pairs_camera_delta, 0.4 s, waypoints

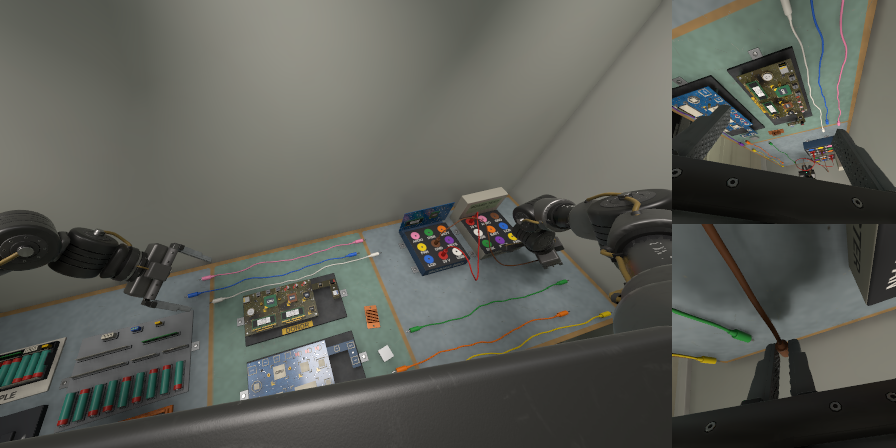R 700 114 804, 72 42 55, 2 -80 60, 11. L -341 142 598, 57 43 70, 21 -90 38, 110. Base. Head -9 53. Camera 766, 0 -60 -80

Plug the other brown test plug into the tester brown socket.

R: position x=-13 y=-87 z=-80 rotation rx=+19.6 ry=-1.2 rz=+12.0 grip=-11 | L: position x=+0 y=+0 z=-1 | base forward=+0 left=+0 turn_left=+0.0
